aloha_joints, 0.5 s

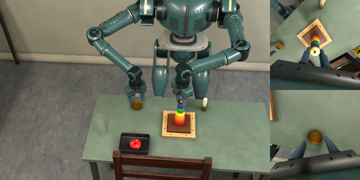R joints 69 57 -96 110 -109 73 31, 392 -247 50, 0 0 -100, 45 -89 0, 62. L joints 89 8 -92 73 -91 88 -165, 507 -7 192, 0 1 -100, 76 65 1, 31. Torso joints 388. Base. Camera 1668 -62 1464, -69 -10 -72, -11 99 -3
[1.545, 0.144, -1.608, 1.270, -1.588, 1.531, -2.880, 0.28, 1.202, 0.988, -1.668, 1.928, -1.910, 1.270, 0.537, 0.56, 0.388, 0.000, 0.000, 0.000]

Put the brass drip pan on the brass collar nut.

[1.541, 0.147, -1.602, 1.278, -1.594, 1.532, -2.057, 0.37, 1.202, 0.988, -1.668, 1.928, -1.910, 1.270, 0.537, 0.56, 0.388, 0.000, 0.000, 0.000]
